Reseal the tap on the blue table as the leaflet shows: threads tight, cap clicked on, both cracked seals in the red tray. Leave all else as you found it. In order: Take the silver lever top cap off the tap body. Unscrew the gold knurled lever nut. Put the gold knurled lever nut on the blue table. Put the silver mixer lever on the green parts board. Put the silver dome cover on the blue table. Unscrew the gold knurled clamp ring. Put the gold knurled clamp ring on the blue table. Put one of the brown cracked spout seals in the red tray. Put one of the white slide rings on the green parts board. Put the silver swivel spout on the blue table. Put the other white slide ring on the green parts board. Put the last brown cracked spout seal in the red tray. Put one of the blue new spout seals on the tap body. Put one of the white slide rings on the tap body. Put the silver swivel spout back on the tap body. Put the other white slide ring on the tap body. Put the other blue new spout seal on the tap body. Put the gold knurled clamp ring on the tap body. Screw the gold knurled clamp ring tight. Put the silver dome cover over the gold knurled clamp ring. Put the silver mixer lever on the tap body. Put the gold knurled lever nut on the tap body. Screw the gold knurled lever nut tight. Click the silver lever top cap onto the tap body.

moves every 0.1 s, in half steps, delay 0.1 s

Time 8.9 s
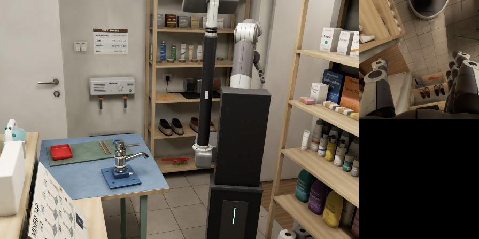C520 R602607750500600500400500505152t500408676i530590678m500590678r470590678e575536652

B535500509
B525500506
B515500503
B506500501
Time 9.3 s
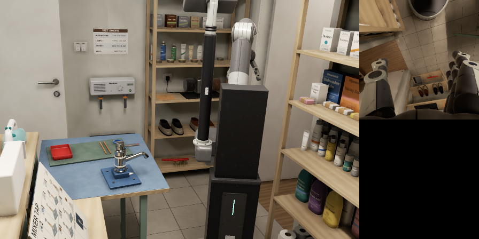C520 R600607765500600500400500502152t500408676i530590678m500590678r470590678e575536668

B502500504
B504500512
B509500521
R497502504 B513500530
